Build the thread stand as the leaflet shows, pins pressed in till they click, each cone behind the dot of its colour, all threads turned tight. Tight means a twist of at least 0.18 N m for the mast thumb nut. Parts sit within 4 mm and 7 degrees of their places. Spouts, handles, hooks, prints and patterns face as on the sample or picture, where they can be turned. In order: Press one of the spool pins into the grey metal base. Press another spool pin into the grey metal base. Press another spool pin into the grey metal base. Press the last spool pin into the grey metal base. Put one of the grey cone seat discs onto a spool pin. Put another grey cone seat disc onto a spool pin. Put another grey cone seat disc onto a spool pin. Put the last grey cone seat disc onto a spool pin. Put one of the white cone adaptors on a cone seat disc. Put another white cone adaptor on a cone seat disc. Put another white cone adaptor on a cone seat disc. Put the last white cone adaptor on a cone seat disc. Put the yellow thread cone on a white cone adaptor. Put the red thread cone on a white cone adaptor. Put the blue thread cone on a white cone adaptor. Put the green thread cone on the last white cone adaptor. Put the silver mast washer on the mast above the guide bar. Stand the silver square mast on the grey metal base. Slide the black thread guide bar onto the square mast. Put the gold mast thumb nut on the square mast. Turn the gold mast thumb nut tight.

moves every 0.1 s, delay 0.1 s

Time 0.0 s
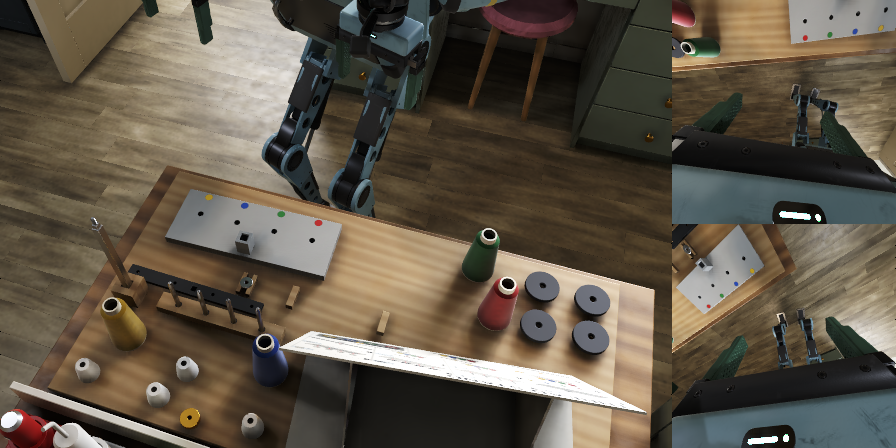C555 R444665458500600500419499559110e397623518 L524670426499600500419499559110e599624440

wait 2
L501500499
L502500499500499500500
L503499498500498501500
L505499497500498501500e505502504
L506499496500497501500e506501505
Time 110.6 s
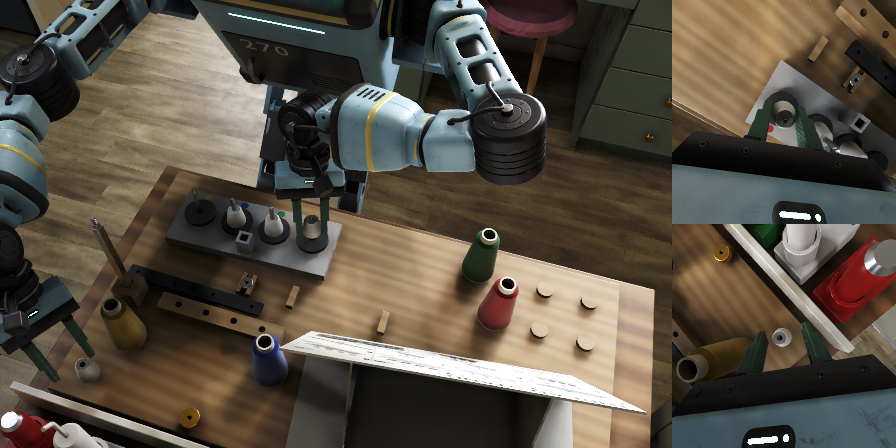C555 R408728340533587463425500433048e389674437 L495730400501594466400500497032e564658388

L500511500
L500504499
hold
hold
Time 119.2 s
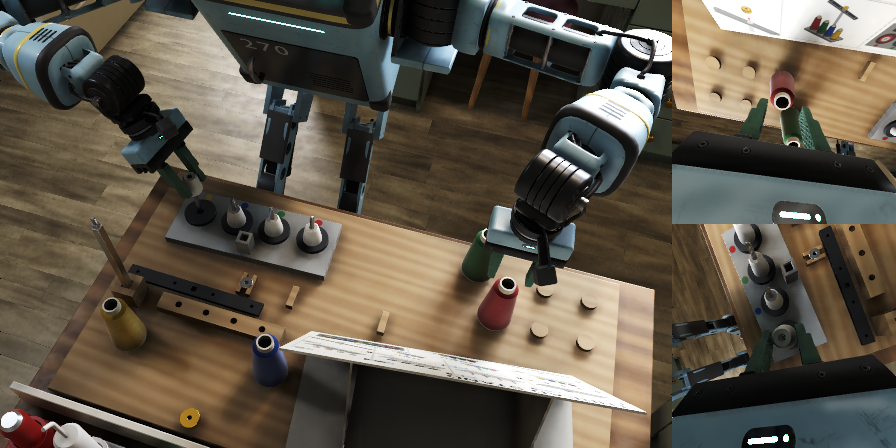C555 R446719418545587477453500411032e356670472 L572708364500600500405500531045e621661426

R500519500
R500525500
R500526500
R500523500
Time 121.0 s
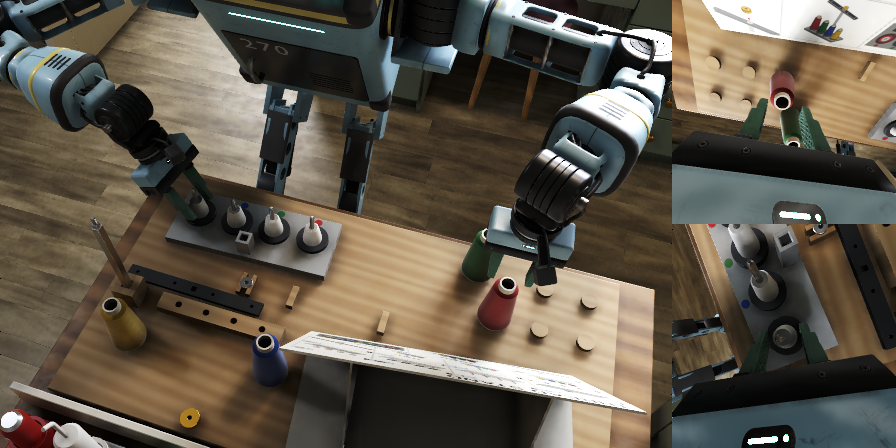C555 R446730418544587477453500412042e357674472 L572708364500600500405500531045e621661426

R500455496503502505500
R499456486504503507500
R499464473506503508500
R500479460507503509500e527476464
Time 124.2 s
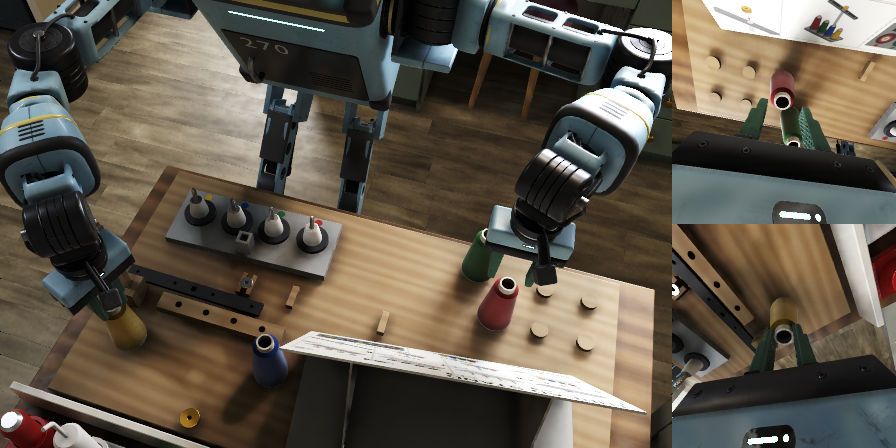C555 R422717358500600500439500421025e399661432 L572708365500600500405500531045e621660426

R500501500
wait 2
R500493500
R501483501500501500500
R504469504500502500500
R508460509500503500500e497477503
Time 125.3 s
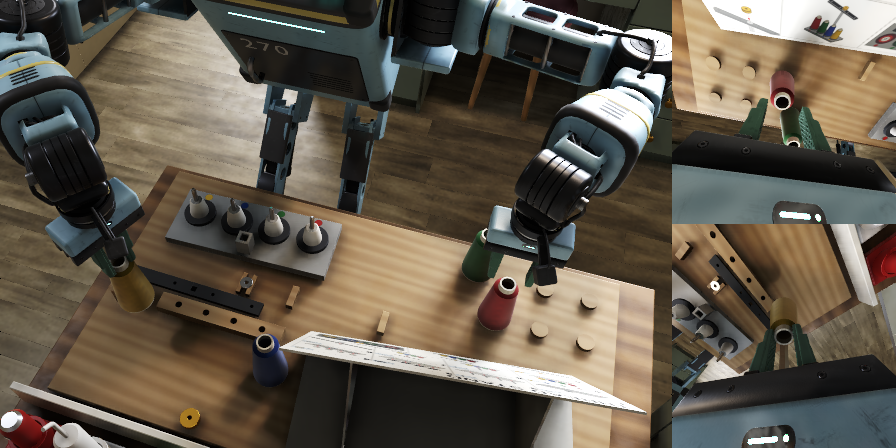C555 R432695369500600500434500425025e394648436 L572708364500600500405500531045e621661426

R529491540501503500500
R525491543501503500500e487489510
R520492546500503500500e483490513
R514493548500503500500e482491514
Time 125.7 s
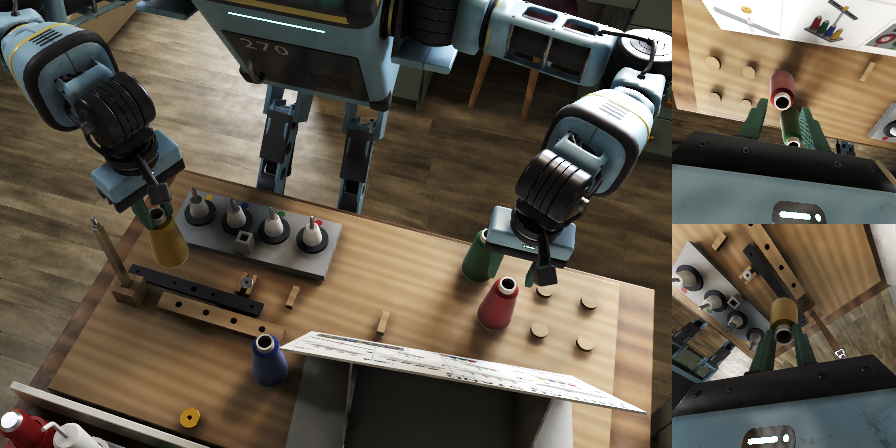C555 R443691388500600499430499428025e387644441 L572708364500600500405500531045e621661426

R507494549501503499500e481493515
R503493549501503499500e480493517
R501494548501503500500e481494517
R500496542501502500500e485496514
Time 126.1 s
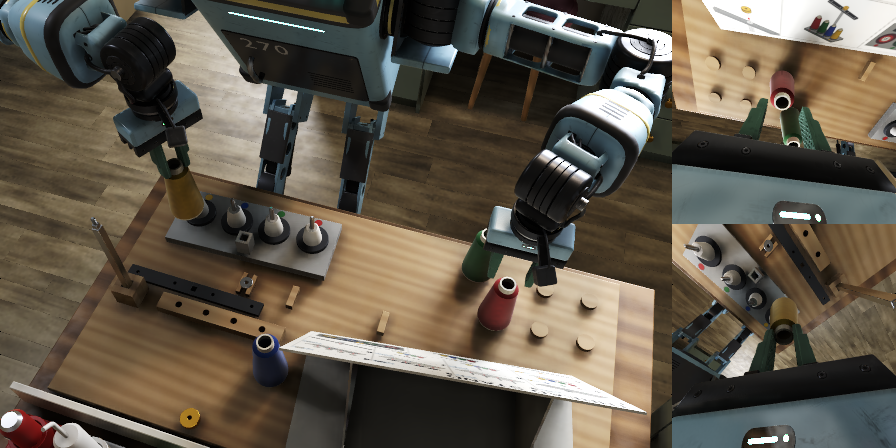C555 R445689409500600500427500432025e379641448 L572708364500600500405500531045e621661426

R500501530501502500500e489498510
R500505518e493500506
R500505509
hold
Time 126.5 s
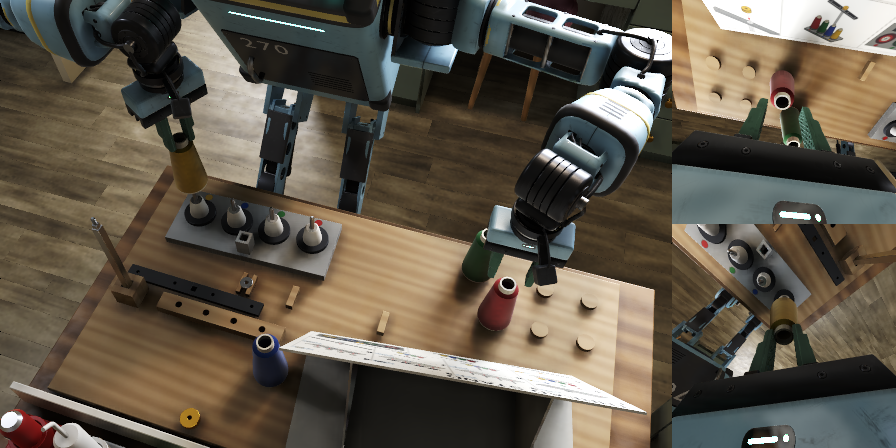C555 R445690418500600500426500433025e376641452 L572708364500600500405500531045e621661426

hold
hold
R500506498
R499512498
R499517498
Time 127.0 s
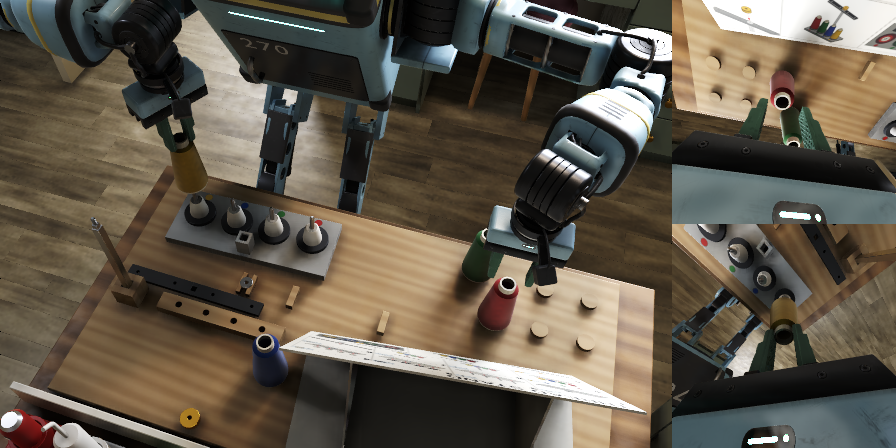C555 R445692418500600501426500433025e375642451 L572708365500600500405500531045e621661426

R500521499
R500524500
R500526500
R500525500
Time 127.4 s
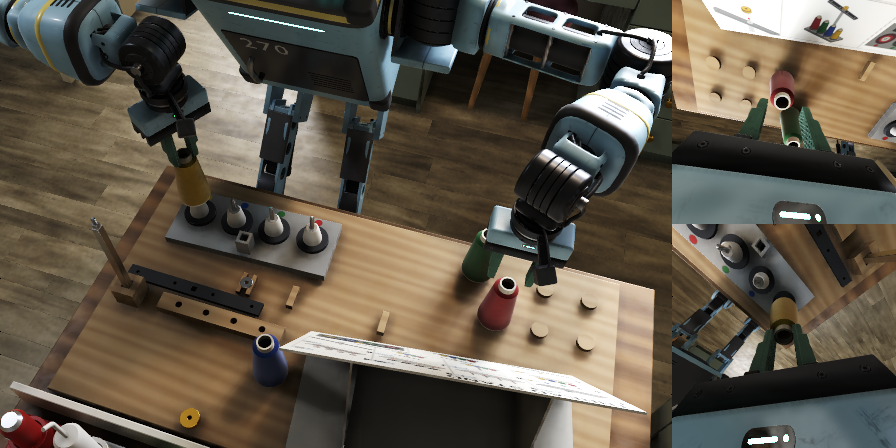C555 R445701418500600501426500433025e375648450 L572708364500600500405500531045e621661426

R500522500e500508498
R500515500
R500509501
hold
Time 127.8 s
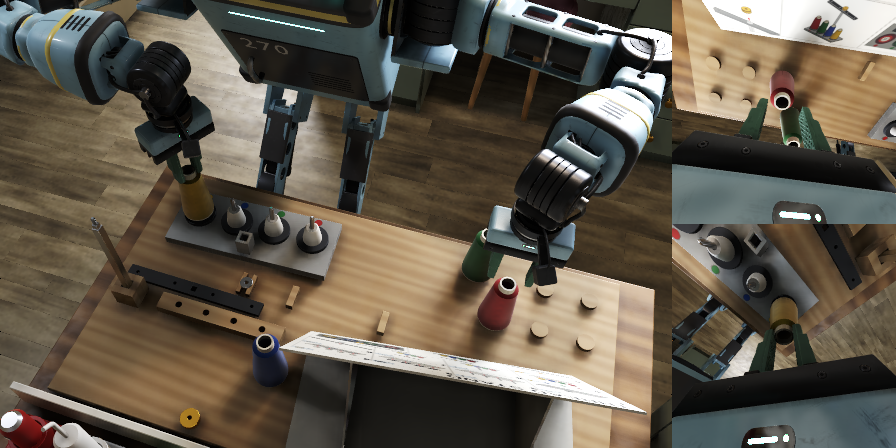C555 R445710418500600500426500433025e374651449 L572708364500600500405500531045e621660426

R500501500
hold
hold
R500500500500500500510 L501506499
R500499500 L502512499
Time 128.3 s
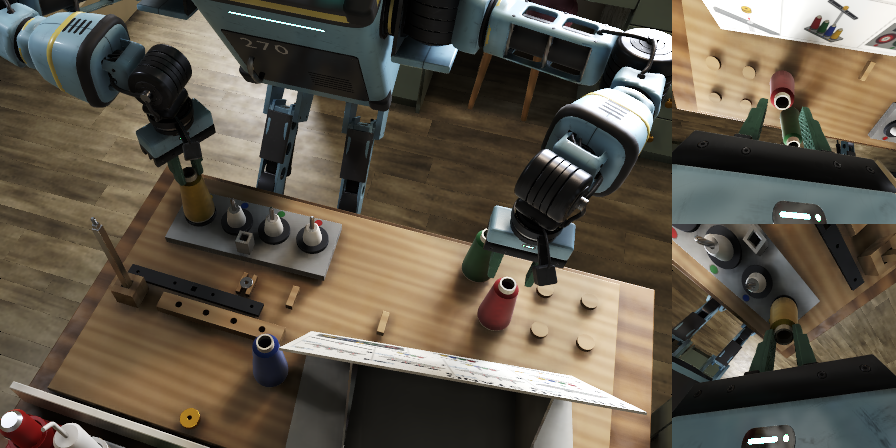C555 R445710418500600500426500433026e374651449 L572709364500600500405500531045e621661426

R500492499 L503516500
R499482498500498500500 L502515500
R495472492500494500500 L501511500
R489466484500491500497 L500506500500499500460
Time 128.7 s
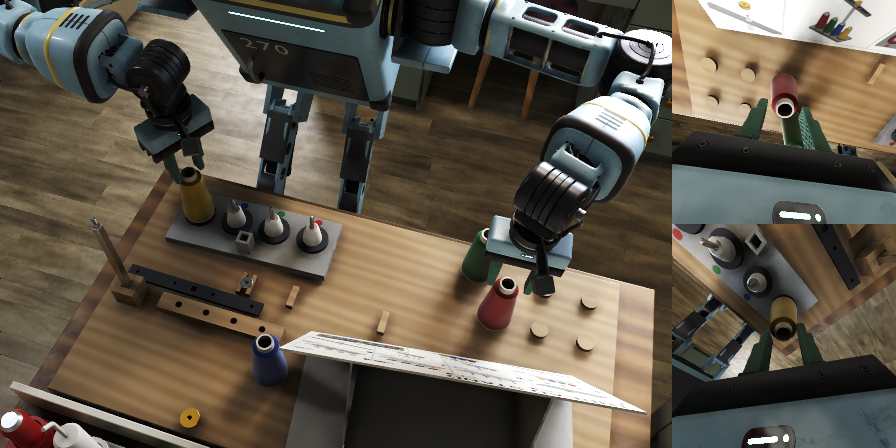C555 R445705417500600501428500431035e374648450 L573715364500600500405500531045e622662426

R484467474500488500500 L500503500500500500460
R480470467500486500500e502491501 L500501500500500500460
R477475463500486500500e504492499 L500500500500500500470
R476479460499487500500e506496496
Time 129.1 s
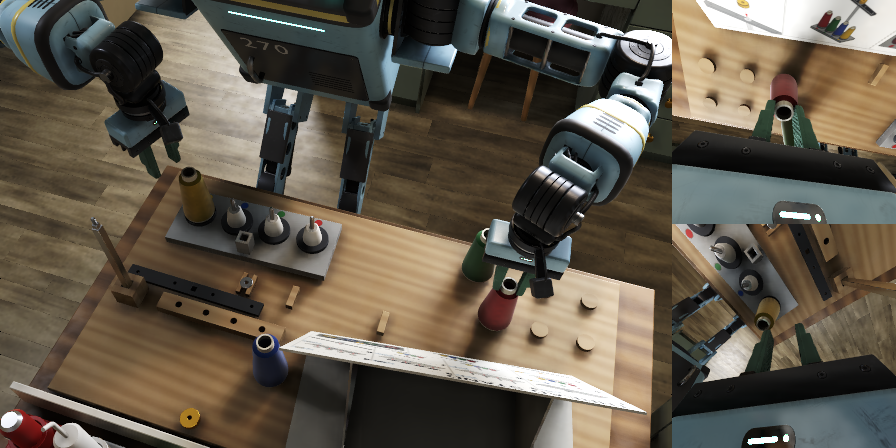C555 R437691405500600501442501419032e375644450 L573716364500600500405500531025e622662426

R476482460499488500500e508497494
R475483459499488500500e512495491
R477485461499489501500
R479488465499489501500
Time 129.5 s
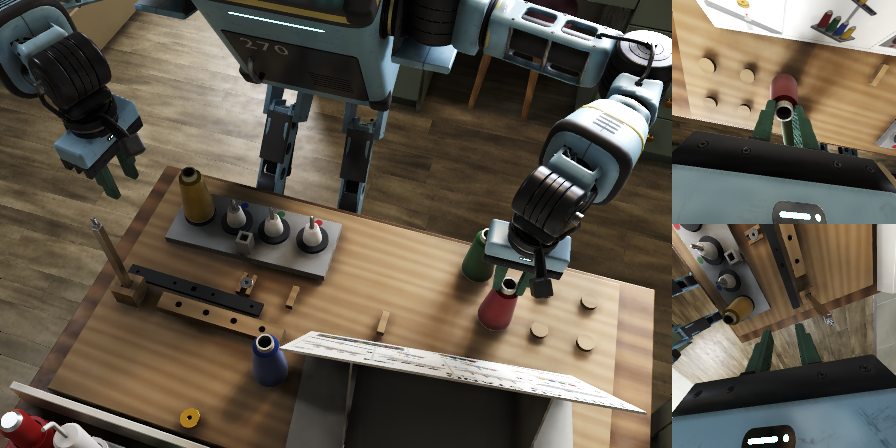C555 R426683387501600500458501409032e380643447 L573716364500600500405500531025e622662426

R484496475500491500500
R490502484500494500500
R496503492
hold
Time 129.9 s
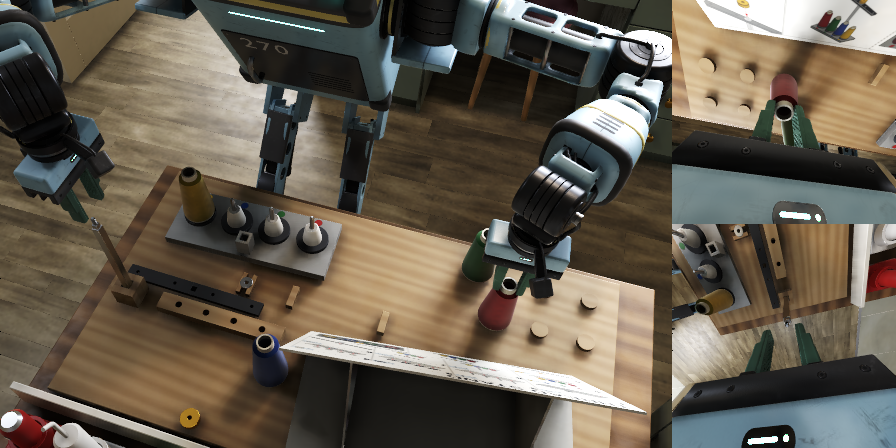C555 R420681378501600501469501405032e384643444 L573716364500600500405500531025e622662426

hold
L498494501
L494486503
L482481508
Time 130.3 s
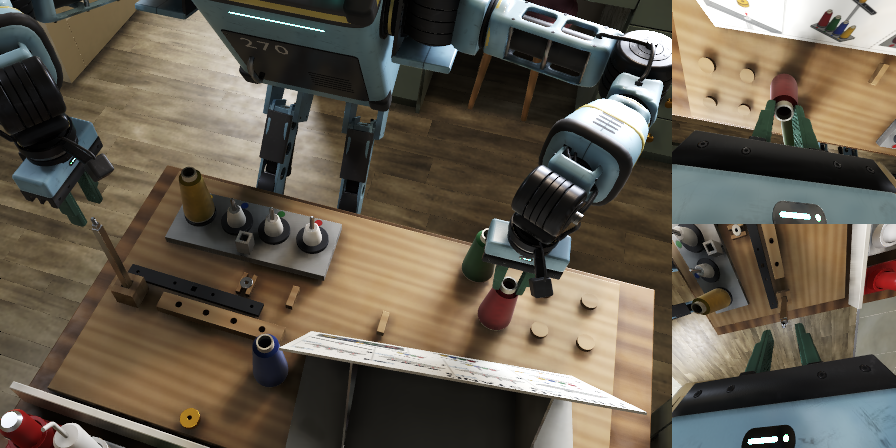C555 R420682377500600501469501405032e384643444 L572714365500600500405500531025e622662426

L469481514
L460482517e490490487
L457485519e487489484
L456486520501500500500e486488482
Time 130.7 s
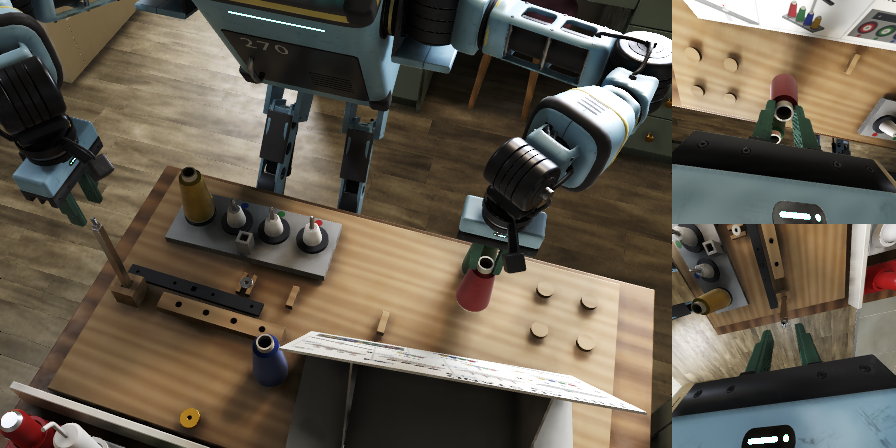C555 R420681377500600500468500405032e384643444 L558706371500600499405500531025e618658421

L457486521e484488481
L457485520
L457487520
L457487520
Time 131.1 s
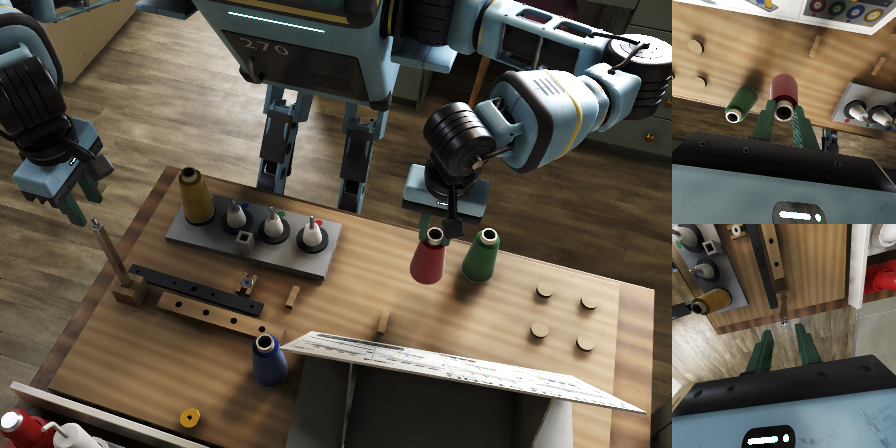C555 R420681377500600500468501405032e384643444 L539700381500600500405501531025e609652412

L456487520
L456486520e469480479
L456486520
L457485520
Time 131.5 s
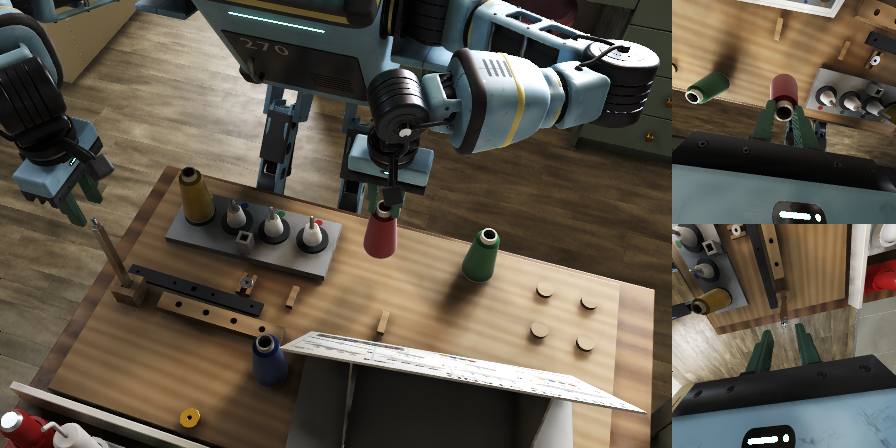C555 R420681377500600500468501405032e384643444 L520695390500600499405500531025e595645402

L458486519
L459488518
L463491517e464483490
L474497512
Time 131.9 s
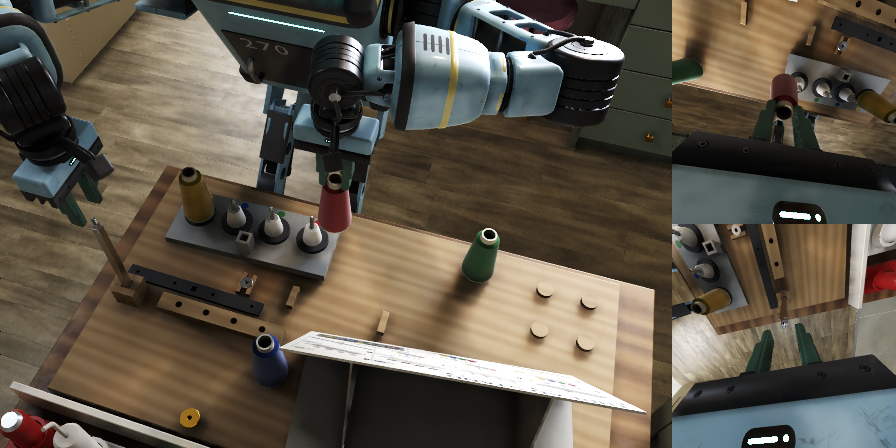C555 R420681377500600501468501405032e384643444 L502689399500600499405500531025e578638396

R500500500 L485502507
L493503503
hold
L500500500501500500500
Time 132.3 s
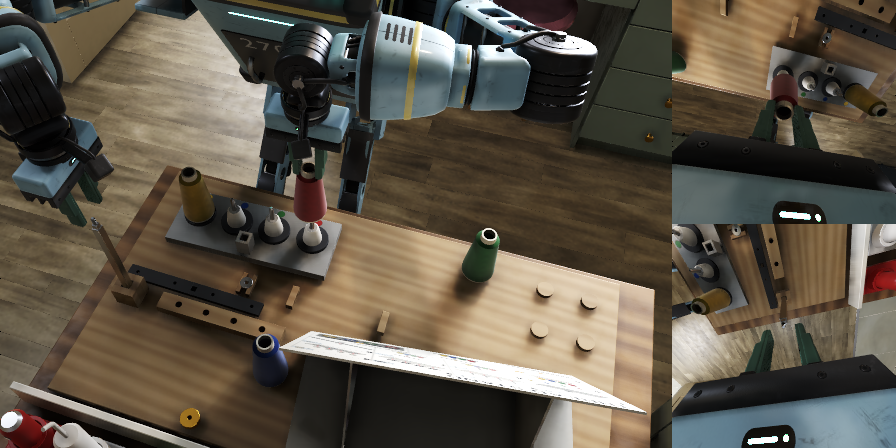C555 R420682377500600500469501405032e384643444 L496690402500600499405500531025e574637395

hold
hold
L501506499
L501512498
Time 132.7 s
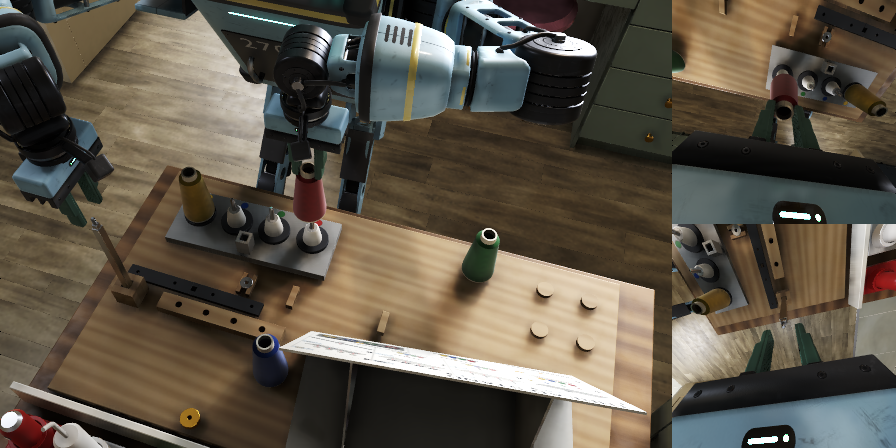C555 R420682377500600500468501405032e384643444 L496690402500600500405500531025e574637395

L501517498
L501520499
L501524500
L500526500
